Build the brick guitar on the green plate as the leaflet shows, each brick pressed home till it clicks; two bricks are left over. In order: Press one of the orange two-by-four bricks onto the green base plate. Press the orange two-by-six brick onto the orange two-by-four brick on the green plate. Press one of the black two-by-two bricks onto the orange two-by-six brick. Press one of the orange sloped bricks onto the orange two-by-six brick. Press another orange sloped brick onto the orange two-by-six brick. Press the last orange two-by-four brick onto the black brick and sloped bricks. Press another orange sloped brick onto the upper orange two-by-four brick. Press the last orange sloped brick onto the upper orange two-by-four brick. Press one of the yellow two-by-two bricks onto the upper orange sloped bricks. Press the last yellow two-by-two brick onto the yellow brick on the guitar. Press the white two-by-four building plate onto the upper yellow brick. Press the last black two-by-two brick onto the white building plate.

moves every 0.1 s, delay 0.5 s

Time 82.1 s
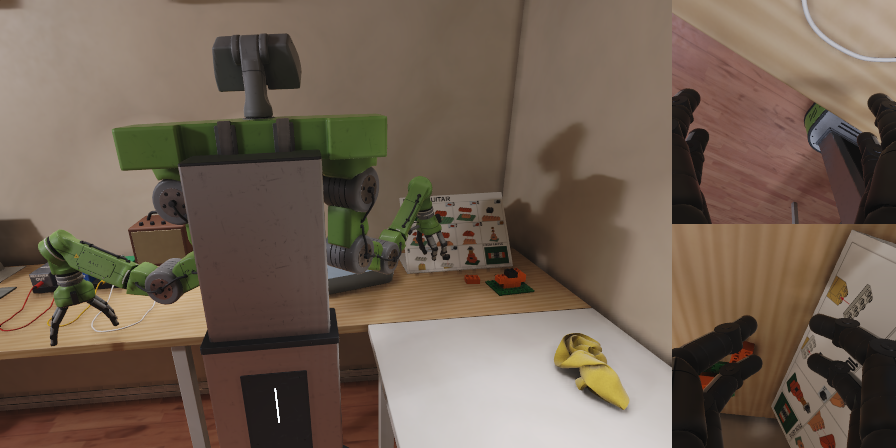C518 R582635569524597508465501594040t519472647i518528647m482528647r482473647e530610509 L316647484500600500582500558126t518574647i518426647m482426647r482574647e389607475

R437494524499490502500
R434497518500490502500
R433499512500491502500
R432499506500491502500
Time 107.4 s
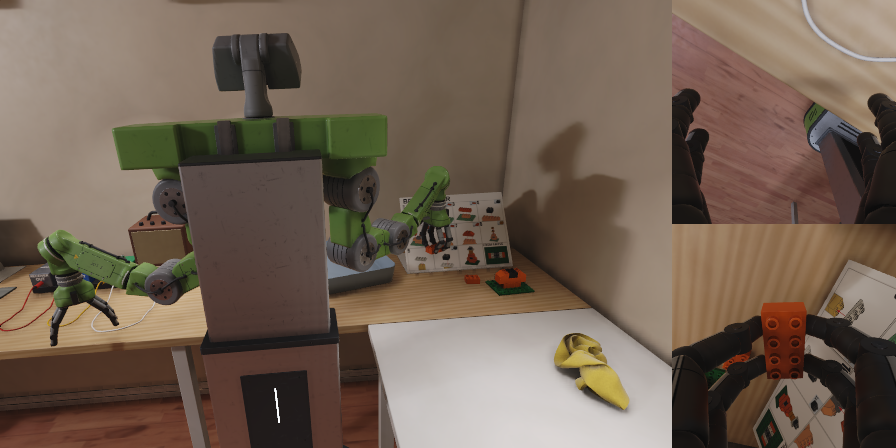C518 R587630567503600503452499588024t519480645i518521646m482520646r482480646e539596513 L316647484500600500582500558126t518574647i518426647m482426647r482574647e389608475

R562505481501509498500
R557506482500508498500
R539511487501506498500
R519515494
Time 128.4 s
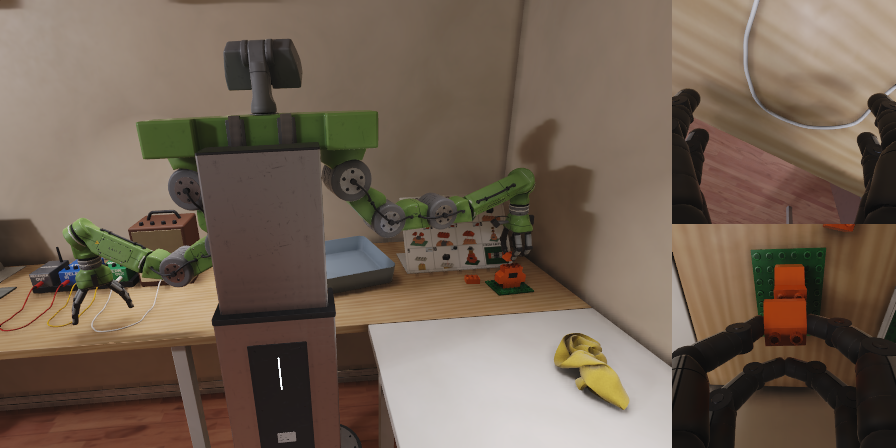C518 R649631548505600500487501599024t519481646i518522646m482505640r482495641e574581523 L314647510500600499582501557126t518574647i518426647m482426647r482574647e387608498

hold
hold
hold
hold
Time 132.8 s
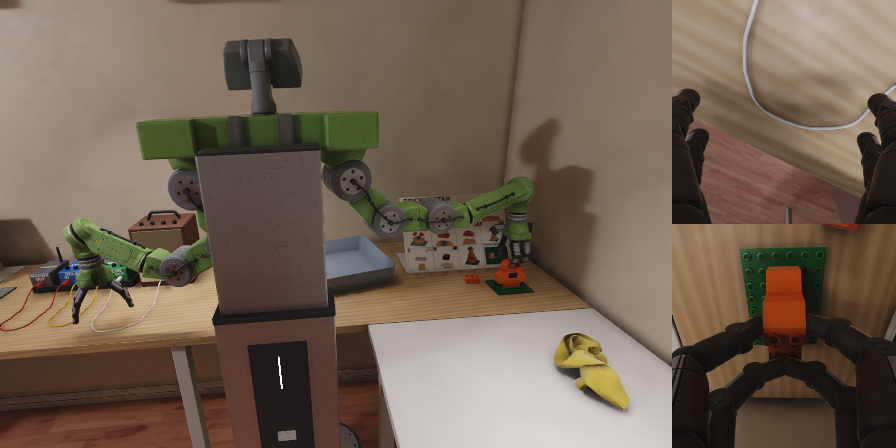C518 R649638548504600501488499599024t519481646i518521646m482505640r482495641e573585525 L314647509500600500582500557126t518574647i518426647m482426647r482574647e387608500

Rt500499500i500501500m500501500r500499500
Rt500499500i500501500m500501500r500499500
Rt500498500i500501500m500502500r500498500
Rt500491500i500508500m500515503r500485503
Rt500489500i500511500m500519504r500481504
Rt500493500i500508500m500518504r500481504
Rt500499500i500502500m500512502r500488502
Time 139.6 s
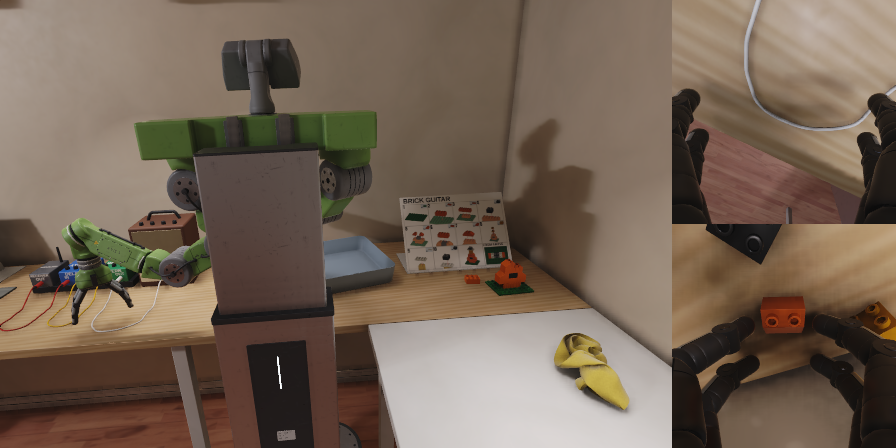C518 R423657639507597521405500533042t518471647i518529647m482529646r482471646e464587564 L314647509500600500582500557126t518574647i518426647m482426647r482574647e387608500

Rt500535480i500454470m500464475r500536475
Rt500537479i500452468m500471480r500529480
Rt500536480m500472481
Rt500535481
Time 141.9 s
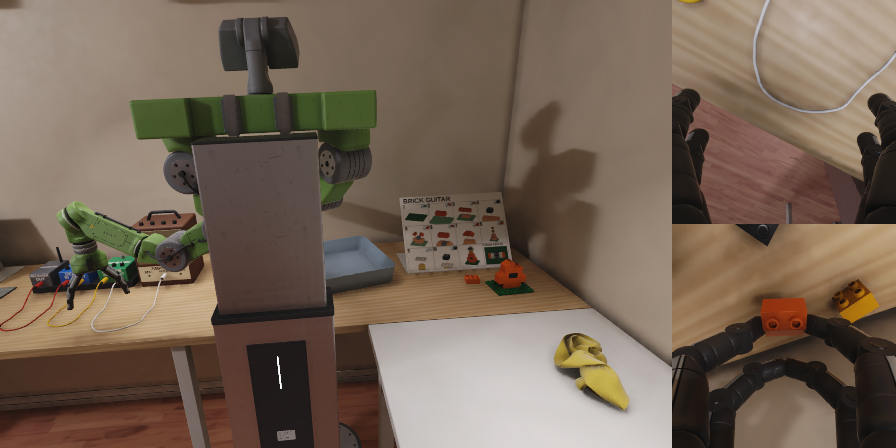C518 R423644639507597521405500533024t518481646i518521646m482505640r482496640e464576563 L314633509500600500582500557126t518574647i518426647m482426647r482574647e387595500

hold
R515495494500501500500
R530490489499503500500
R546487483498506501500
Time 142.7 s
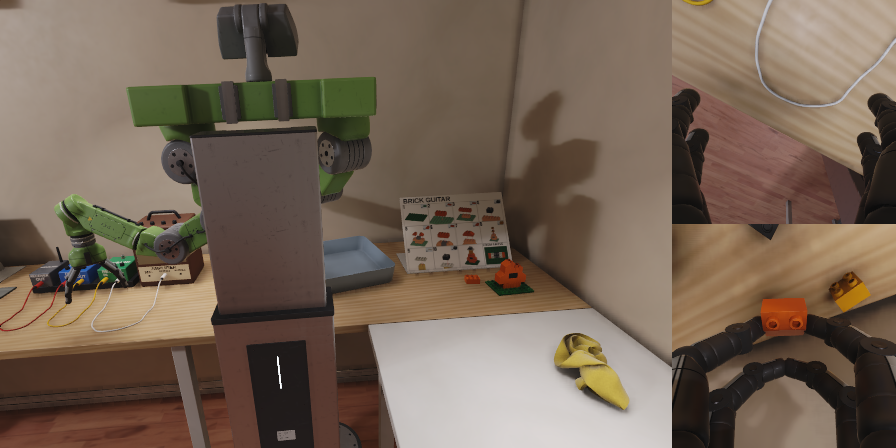C518 R423640639507597521405500533024t518481646i518521646m482505640r482496640e465572562 L314629509500600500582500557126t518574647i518426647m482426647r482574647e387590500

R563497473493517502500
R563499472493518503500
R563500471493518503500
R564500470493518503500
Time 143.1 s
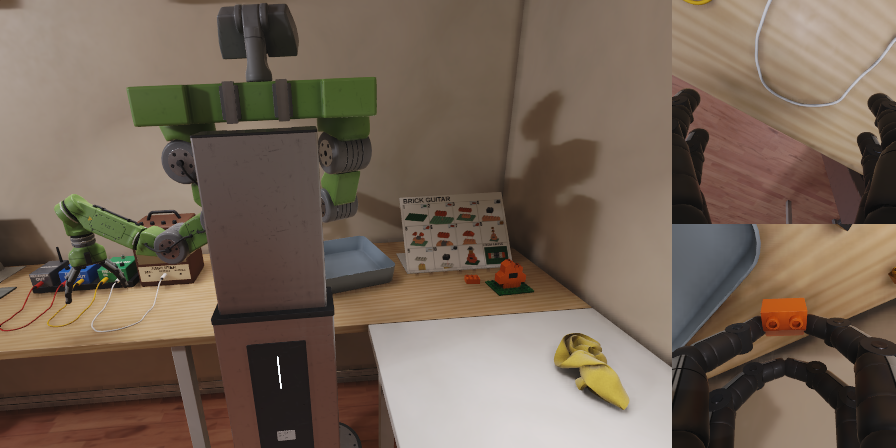C518 R443634631507598519409498541024t518481646i518521646m482505640r482496640e480583552 L314629509500600500582500557126t518574647i518426647m482426647r482574647e387590500

R564499471494518504500
R563499472495518504500
R564499472495517503500e519497477
R564499472496515503500
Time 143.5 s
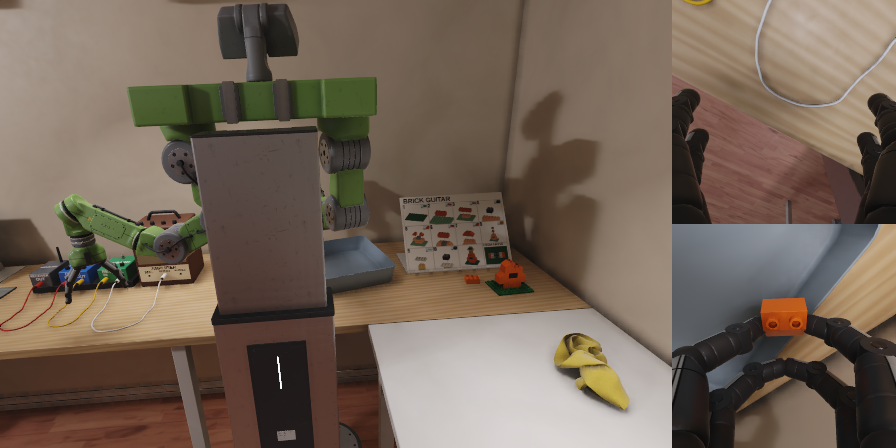C518 R472632618505599509422498563024t518481646i518521646m482505640r482496640e494588541 L314629509500600500582500557126t518574647i518426647m482426647r482574647e387590500

R564498473497514502500
R565498473498512501500
R565496474499511500500
R565496474499509499500
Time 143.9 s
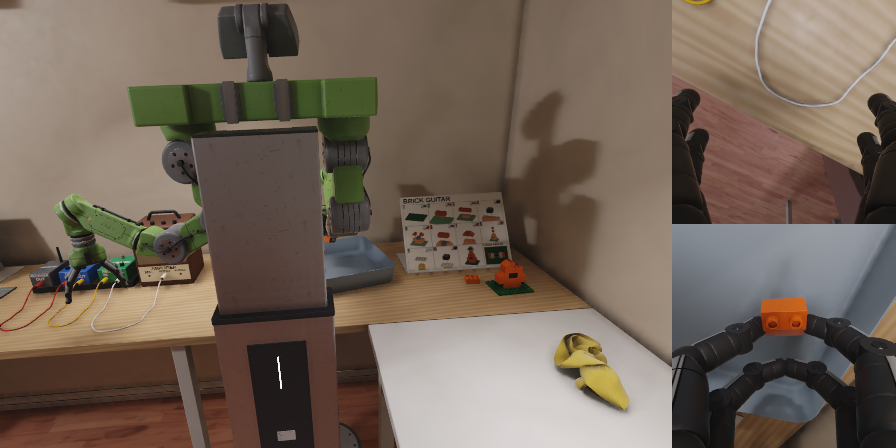C518 R498631605499600502441498581024t518481646i518521646m482505640r482496640e504590530 L314629509500600500582500557126t518574647i518426647m482426647r482574647e387590500

R565496475499508498500
R564496476500507497500
R565494477500506496500
R565494477500505495500
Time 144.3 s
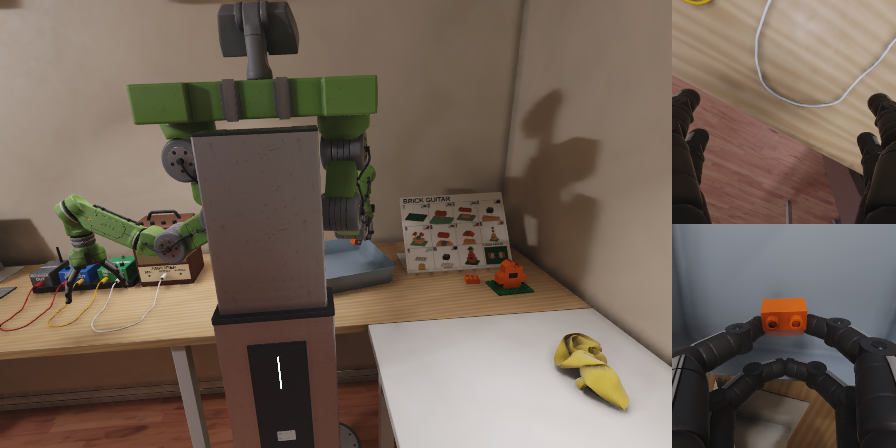C518 R524630593495600499458499591024t518481646i518521646m482505640r482496640e510588522 L314629509500600500582500557126t518574647i518426647m482426647r482574647e387590500

R565494477501504495500
R566494477501503495500
R566493477501503494500
R565493477500504494500
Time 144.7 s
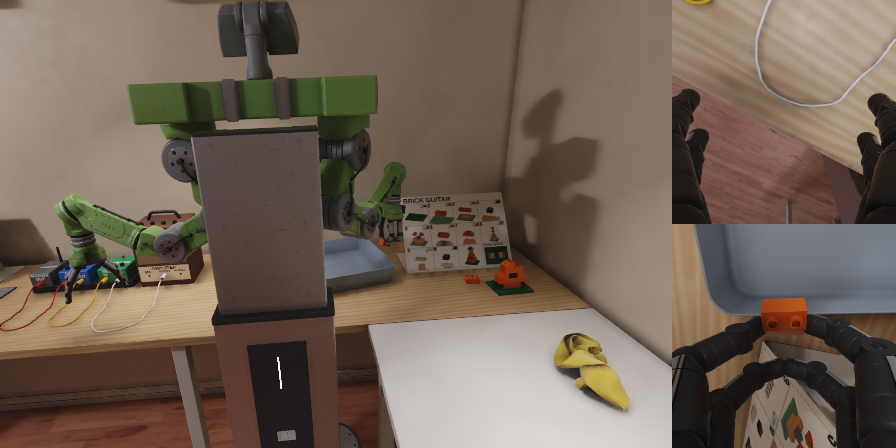C518 R551629583496600500470499595024t518481646i518521646m482505640r482496640e515587520 L314629509500600500582500557126t518574647i518426647m482426647r482574647e387590500

R564493477500504494500
R564493478501504494500
R565493478501503494500
R565493477501503494500
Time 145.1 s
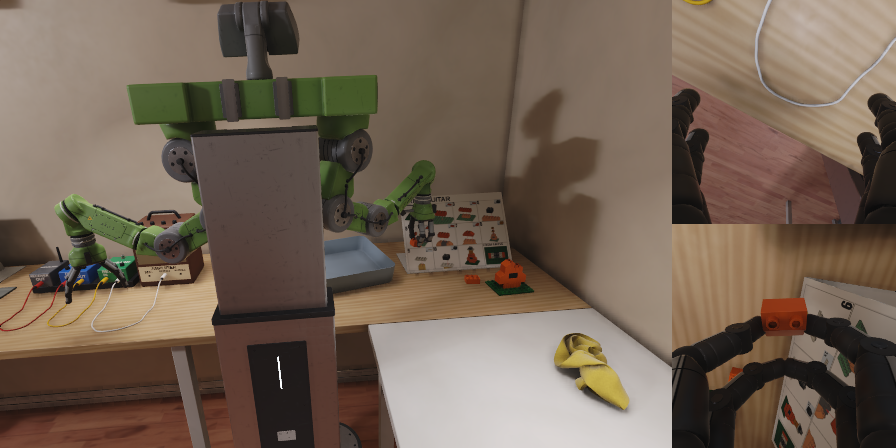C518 R575626574500600501475499597024t518481646i518521646m482505640r482496640e524585522 L314629509500600500582500557126t518574647i518426647m482426647r482574647e387590500

R565493477501504495500
R565494478501504494500
R565497480501503494500
R563506484501503494500
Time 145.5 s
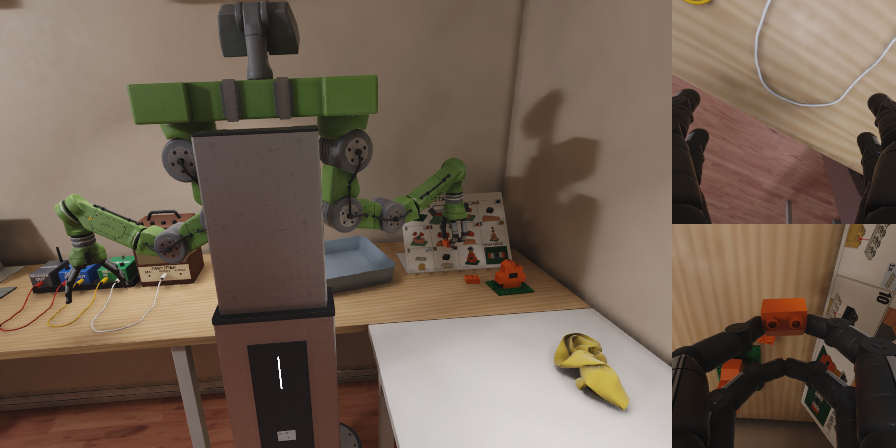C518 R602624565507600502480500598024t518481646i518521646m482505640r482496640e538583524 L314629509500600500582500557126t518574647i518426647m482426647r482574647e387590500

R557515489501502494500
R538521494
R519521498
R506513499
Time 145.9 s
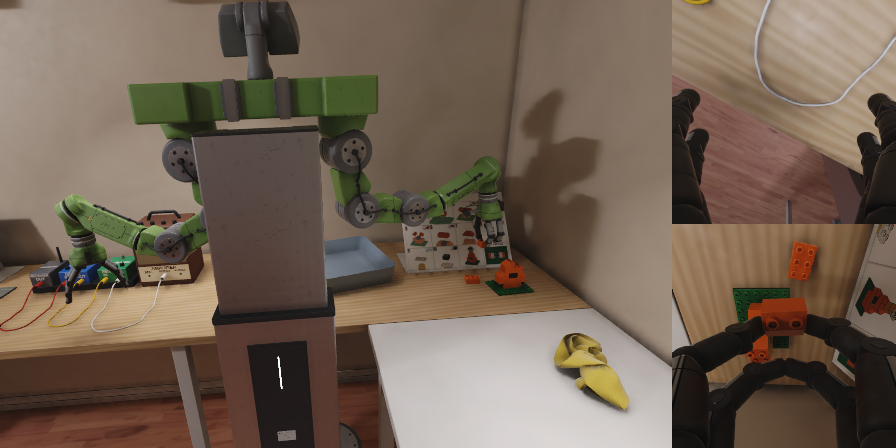C518 R633621554514599502486500599024t518481646i518521646m482505640r482496640e555578525 L314629509500600500582500557126t518574647i518426647m482426647r482574647e387590500

R501503499
hold
hold
hold
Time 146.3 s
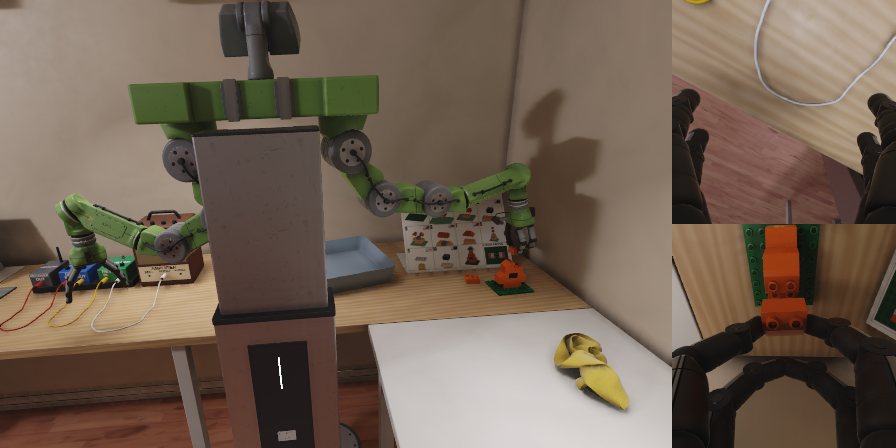C518 R656627549519598502488500599024t518481646i518521646m482505640r482496640e570572525 L315629509500600500582500557126t518574647i518426647m482426647r482574647e387590500

R500499499500501499500i499451467
R499504500
R498512500501500499500
R498513500
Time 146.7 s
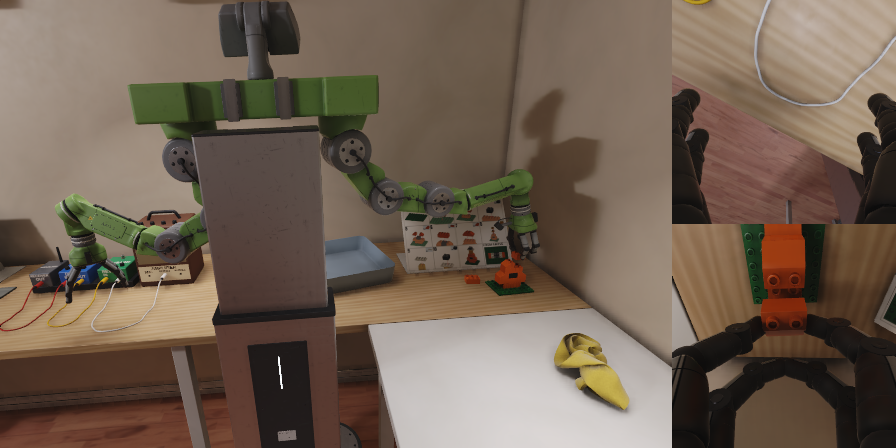C518 R658630549521598502488500599024t518481646i518521646m482505640r482496640e571572525 L314629509500600500582500557126t518574647i518426647m482426647r482574647e387590500

R499507499501500500500
hold
R499499499
hold
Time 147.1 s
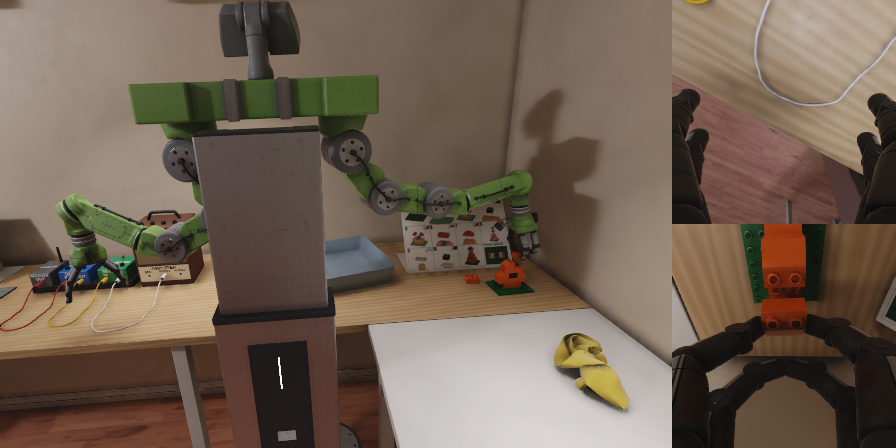C518 R658631549522598502489500599024t518481646i518521646m482505640r482496640e570573525 L314629509500600500582500557126t518574647i518426647m482426647r482574647e387590500

R498499499
R497501499
R497503498500499501500
R498502499
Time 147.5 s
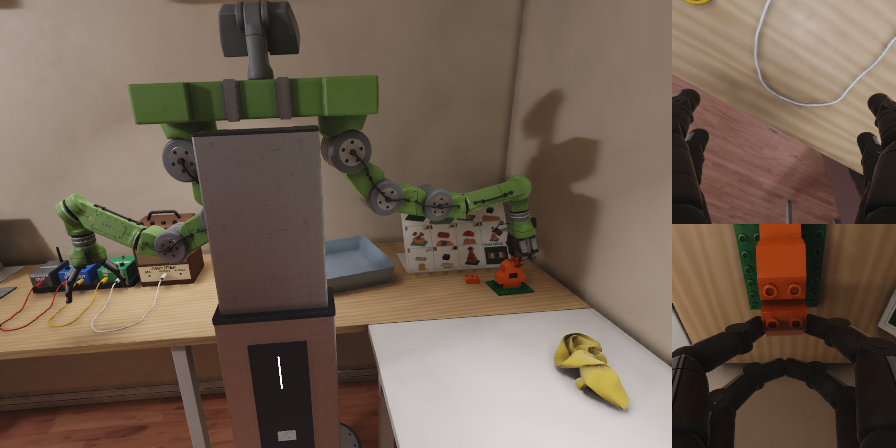C518 R658635549522598503489499599024t518481646i518521646m482505640r482496640e570575524 L314629509500600500582500557126t518574647i518426647m482426647r482574647e387590500

R499501499500500500500
hold
R499501499
R499502499
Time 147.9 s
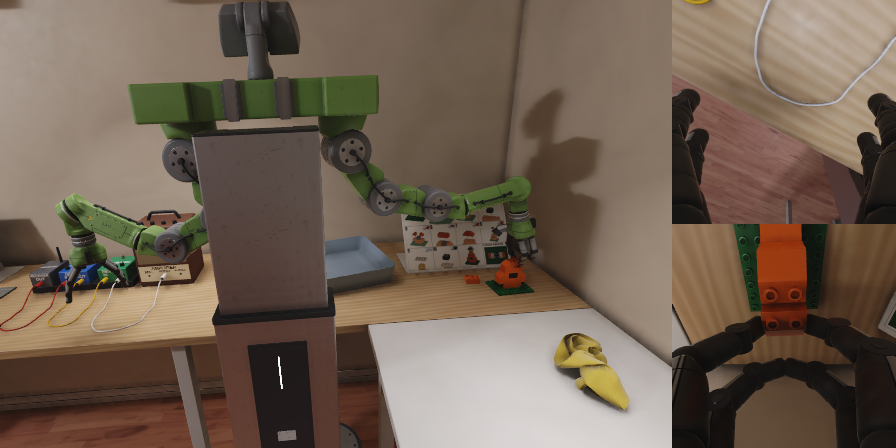C518 R657635549522598504489499599024t518481646i518521646m482505640r482496640e570575524 L314629509500600500582500557126t518574647i518426647m482426647r482574647e387590500

R499504499
R499506499
R499507499
R499509499
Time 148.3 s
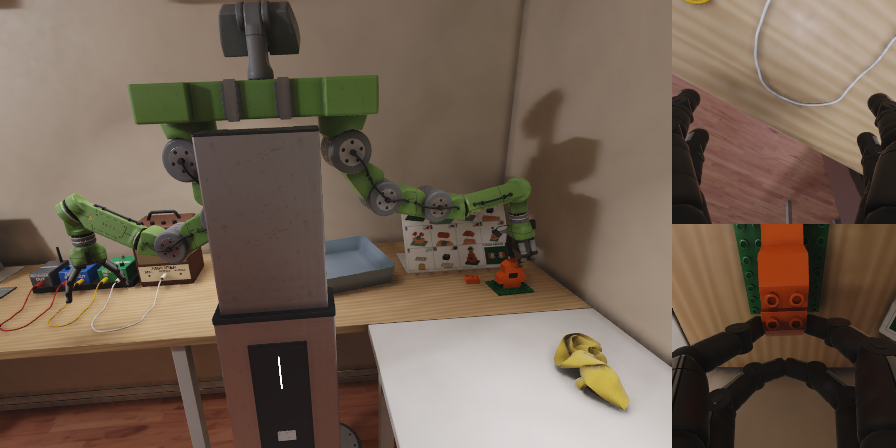C518 R657636549521598504488499599024t518481646i518521646m482505640r482496640e570575524 L314629509500600500582500557126t518574647i518426647m482426647r482574647e387590500

hold
R499508500
hold
hold
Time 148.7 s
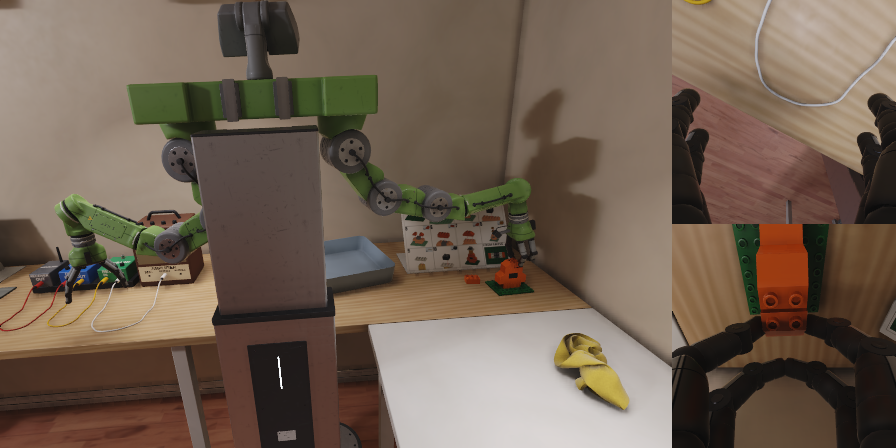C518 R657637549522598504488499599024t518481646i518521646m482505640r482496640e570575524 L314629509500600500582500557126t518574647i518426647m482426647r482574647e387590500

R499503499
R499500499
R499498499
R499497499
hold
R499497499
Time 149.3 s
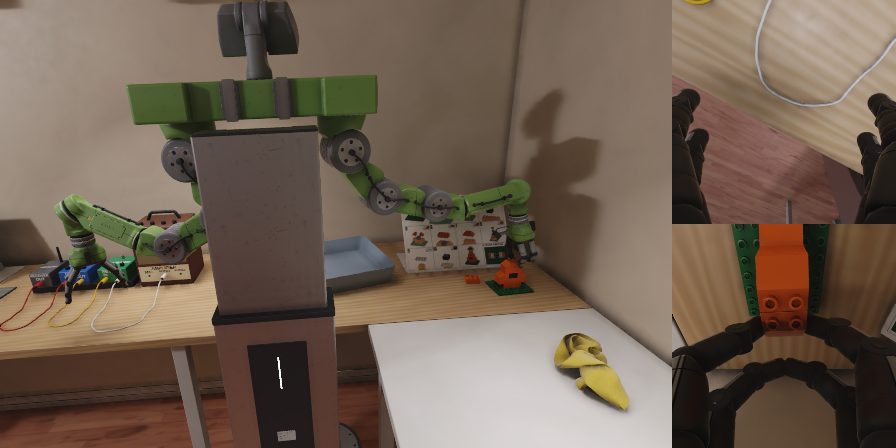C518 R657637549521598504488499599024t518481646i518521646m482505640r482496640e570576524 L314629509500600500582500557126t518574647i518426647m482426647r482574647e387590500

hold
hold
hold
Rt501535482i499451467
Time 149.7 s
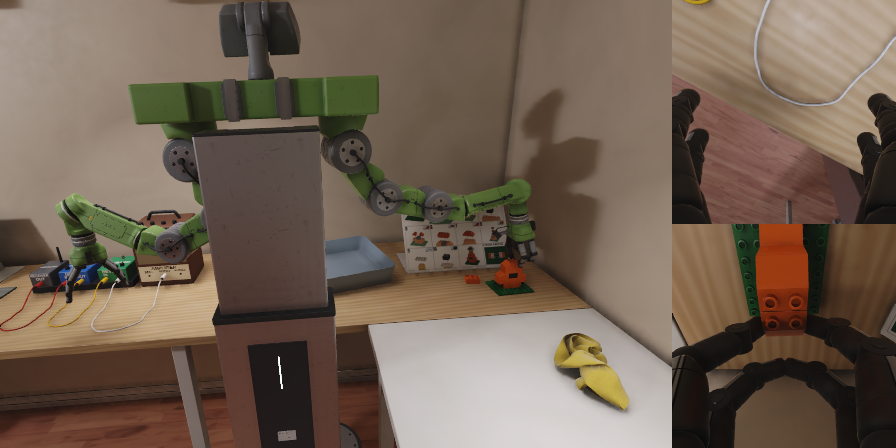C518 R657637549521598503488499599024t518481646i518521646m482505640r482496640e570576524 L314629509500600500582500557126t518574647i518426647m482426647r482574647e387590500

R498498500i499451467
R497498500i499451467
Ri499451467
hold
hold
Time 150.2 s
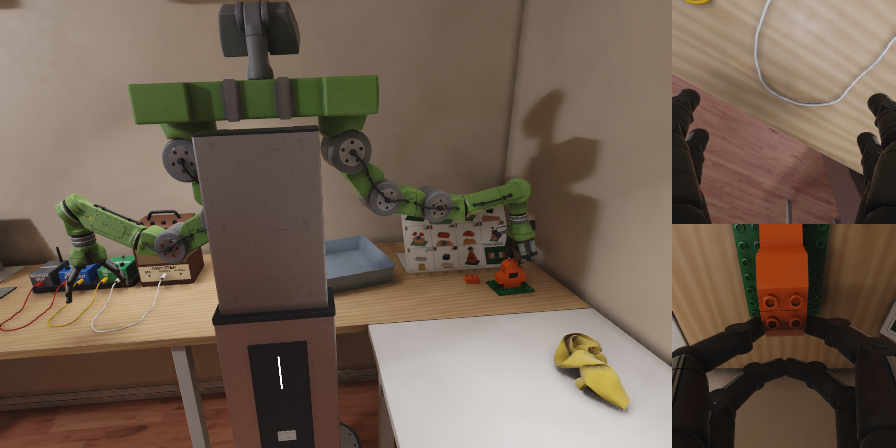C518 R657637549521598503488499599024t518481646i518521646m482505640r482496640e570576524 L314629509500600500582500557126t518574647i518426647m482426647r482574647e387590500

R500500499t500519493i499472488m500484492r500516492
Rt499500500i500499500m500499500r500501500
R499500499t500499500i500501500m500501500r500499500
Rt500499500i500501500
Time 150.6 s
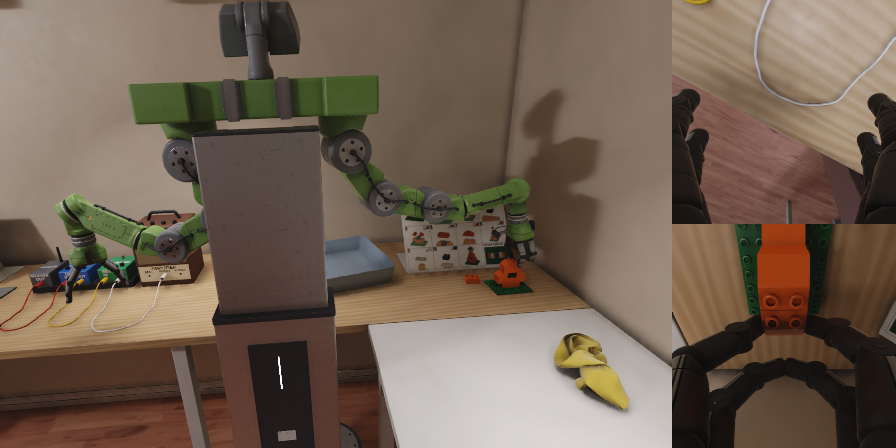C518 R656637549521598503488499599024t519480646i518521646m482505640r482496640e569576524 L314629509500600500582500557126t518574647i518426647m482426647r482574647e387590500

Rt500499499i500501499m500501499r500499499
Rt500498500i500501500m500502500r500498500
Rt500491500i500508500m500514503r500485503
Rt500490500i500509500m500519505r500481505
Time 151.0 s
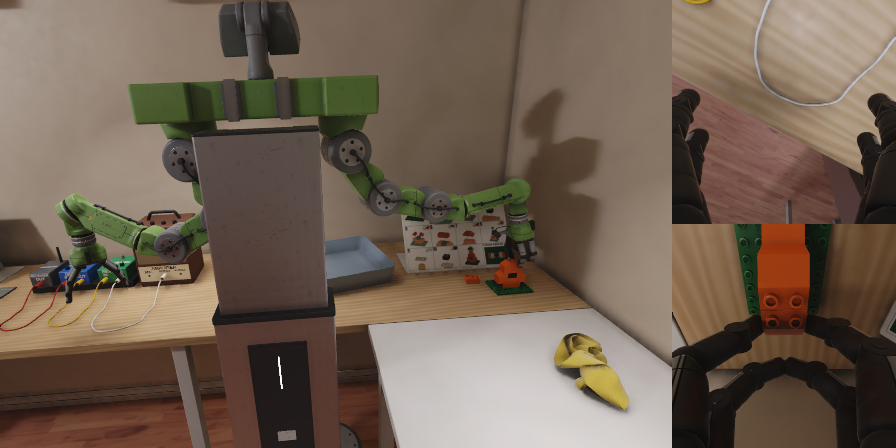C518 R656637549521598504488499599026t519479647i518521647m482506641r482495641e569576524 L314629509500600500582500557126t518574647i518426647m482426647r482574647e387590500

Rt500493500i500507500m500518505r500481505
Rt500498500i500502500m500512503r500488503
R499496500m500507501r500493501
R497485500m500504501
R492473502500498500500
R473471508500494502500
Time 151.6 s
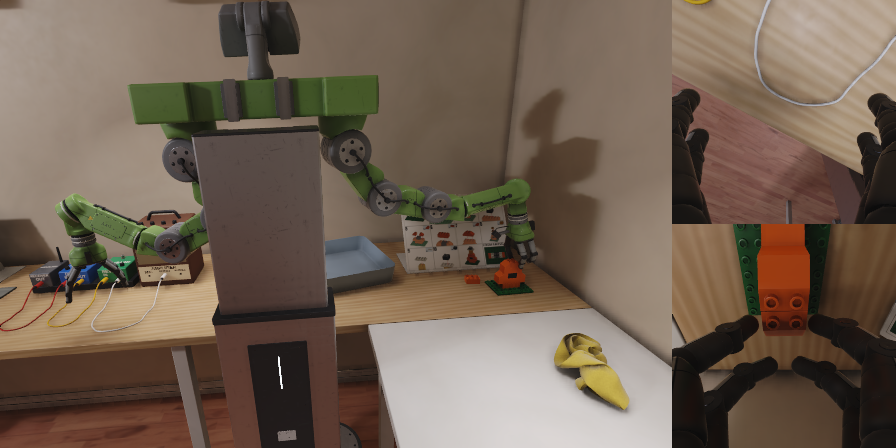C518 R656637549521598503488499599042t519471647i518529647m482517643r482483643e569576524 L314629509500600500582500557126t518574647i518426647m482426647r482574647e387590500

R453476514499490504500
R440483518498487505500
R436488520498486505500
R435492520498487505500
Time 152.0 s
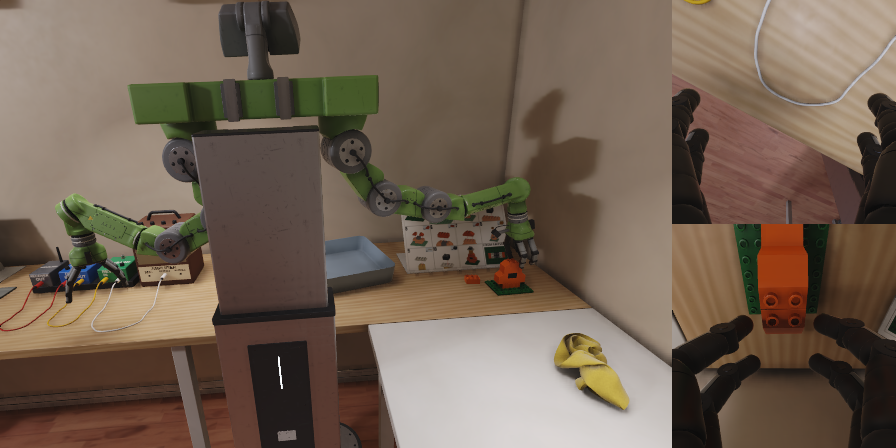C518 R656635549521598503488499599047t519469647i518531647m482530646r482470646e569576524 L314629509500600500582500557126t518574647i518426647m482426647r482574647e387590500

R436494520498488505500
R436496520498489505500
R435497520498490505500
R435499519499491504500
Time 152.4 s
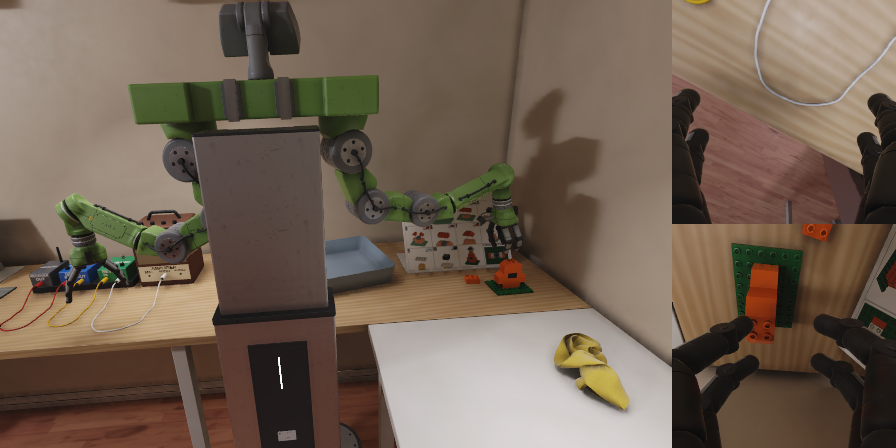C518 R639625555518598505475499597046t519469647i518531647m482531647r482470646e558580525 L314629509500600500582500557126t518574647i518426647m482426647r482574647e387590500

R434502519499492503500
R434504519499493502500
R435505519499494502500
R436506519500494502500
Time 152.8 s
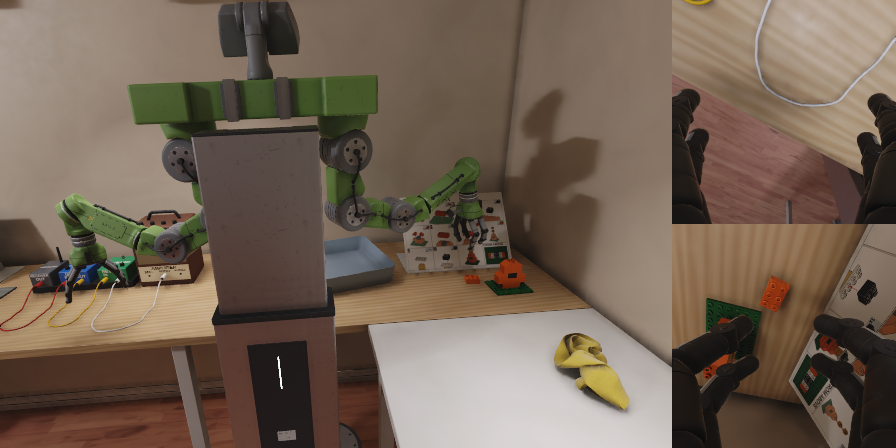C518 R612622564512599505459500591046t519469647i518531647m482531647r482470646e541584525 L314629509500600500582500557126t518574647i518426647m482426647r482574647e387590500

R436507519500494502500
R435507519500495501500
R435506519500495501500
R435506518500494501500
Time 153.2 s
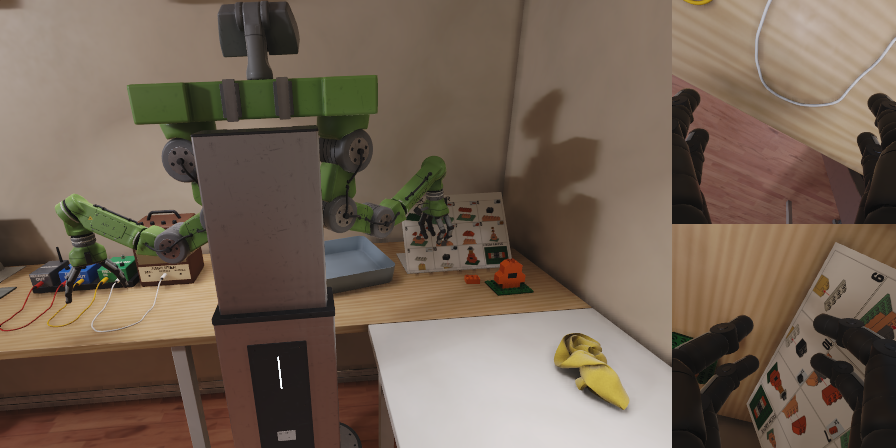C518 R588622572509599505449500586046t519469647i518531647m482531647r482470646e525587522 L314629509500600500582500557126t518574647i518426647m482426647r482574647e387590500

R435506518500494502500
R434506517500494502500
R434506515500494501500
R434506511500493501500
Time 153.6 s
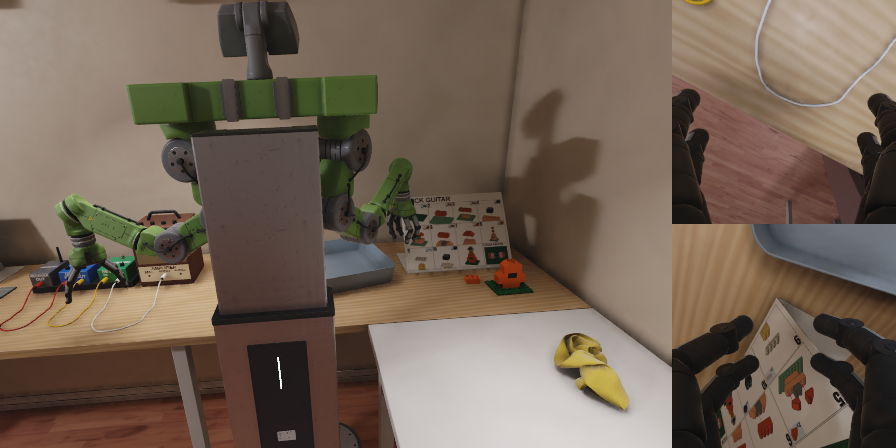C518 R557624582508600506442500581046t519469647i518531647m482531647r482470646e514590518 L314629509500600500582500557126t518574647i518426647m482426647r482574647e387590500

R433506507500492501500
R433505502500492501500
R433505498500491502500
R433505493500490502500
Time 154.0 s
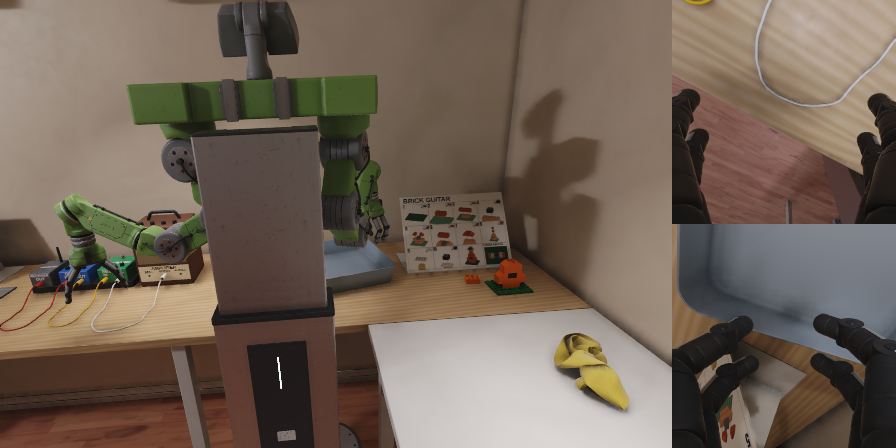C518 R533626590508600506436500577046t519469647i518531647m482531647r482470646e509593517 L314629509500600500582500557126t518574647i518426647m482426647r482574647e387590500

R433505490500489501500
R434505485500489501500
R435505482500489502500
R436505479500489502500
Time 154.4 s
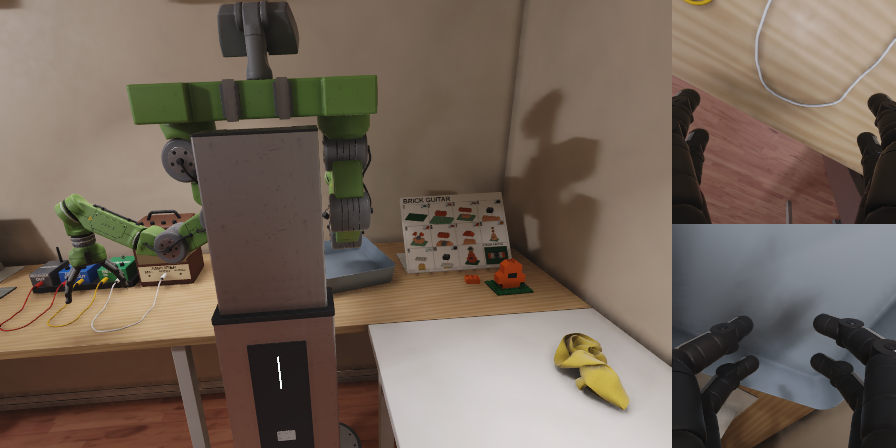C518 R501629595508600506427501569046t519469647i518531647m482531647r482470646e505595520 L314629509500600500582500557126t518574647i518426647m482426647r482574647e387590500

R437506478500489501500
R438508478500489501500
R438509479500490501500
R439511479500490501500
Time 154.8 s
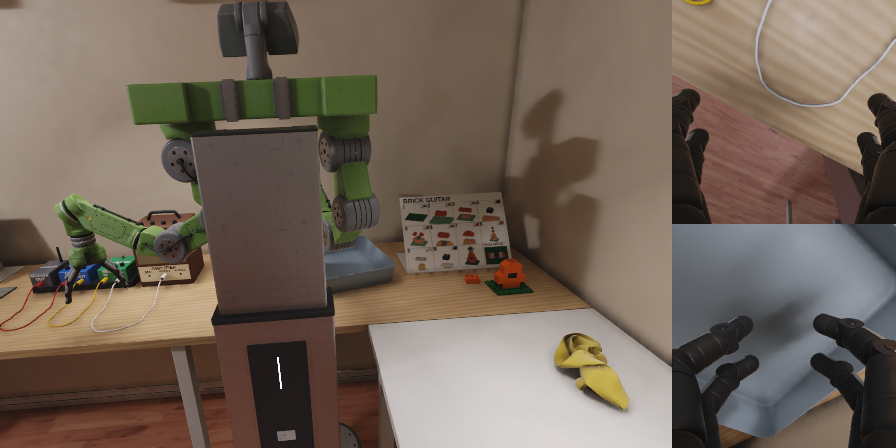C518 R476631592507600507419501559046t519469647i518531647m482531647r482470646e499596522 L314629509500600500582500557126t518574647i518426647m482426647r482574647e387590500

R441513479500491501500
R441514479500492502500
R442515479500492502500
R444517479500493502500
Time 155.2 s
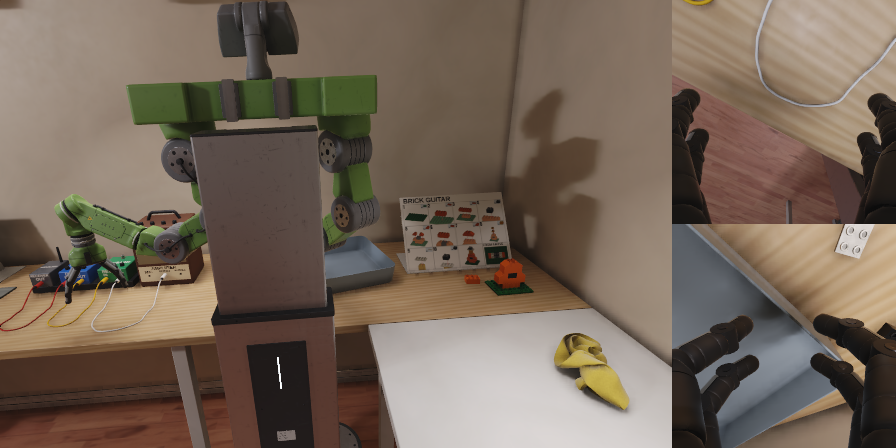C518 R445634584505600508410501543046t519469647i518531647m482531647r482470646e490598524 L314629509500600500582500557126t518574647i518426647m482426647r482574647e387590500

R447517481500494502500
R458514484500495502500
R471509488500496502500
R486505493
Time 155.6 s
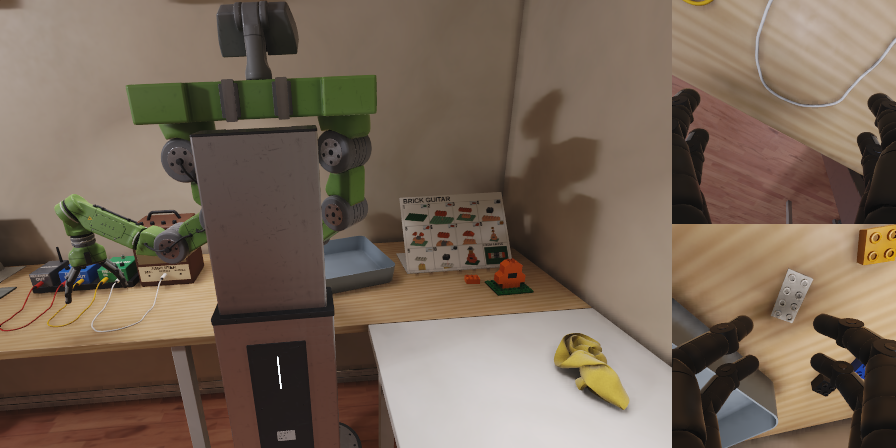C518 R423638577505600509406502533046t519469647i518531647m482531647r482470646e477599527 L314629509500600500582500557126t518574647i518426647m482426647r482574647e387590500

R496501497
Re500486500
hold
hold
